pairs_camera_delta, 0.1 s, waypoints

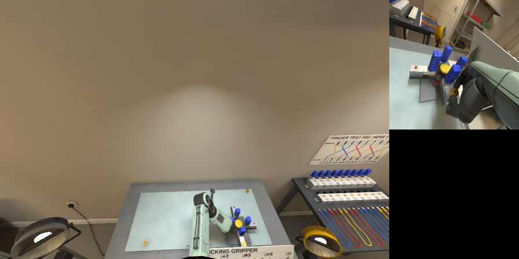R 168 565 832, 8 74 67, 83 32 -46, 9, tips 22 36 129, 24 73 130, 8 54 76, -13 51 67. Base. Camera 1071, 0 -80 -60

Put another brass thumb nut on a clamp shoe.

position x=+0 y=+7 z=+5 grip=-9 thumb thumb_x=+0 thumb_y=+5 thumb_z=-2 index index_x=+1 index_y=-6 index_z=-2 middle middle_x=+0 middle_y=-1 middle_z=+1 ring ring_x=+0 ring_y=-1 ring_z=+1 | base forward=+0 left=+0 turn_left=+0.0
